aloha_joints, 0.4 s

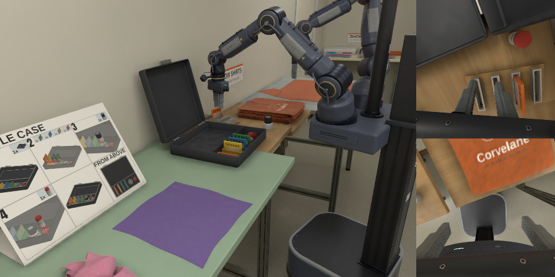R joints -44 19 -10 110 -15 63 42, 349 -49 223, 0 0 -100, 0 -100 0, 110. L joints 1 43 -16 73 -10 60 73, 561 330 109, -1 0 -100, 99 -16 -1, 28. Torso joints 569. Base. Camera -459 1364 514, 68 -63 -37, -69 -72 -4
[0.024, 0.758, -0.279, 1.281, -0.181, 1.054, 1.268, 0.25, -0.764, 0.338, -0.169, 1.918, -0.261, 1.106, 0.741, 1.00, 0.569, 0.000, 0.000, 0.000]

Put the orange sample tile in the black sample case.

[-0.052, 0.941, -0.312, 1.006, -0.109, 1.172, 1.547, 0.28, -0.765, 0.337, -0.169, 1.919, -0.260, 1.106, 0.742, 1.00, 0.569, 0.000, 0.000, 0.000]
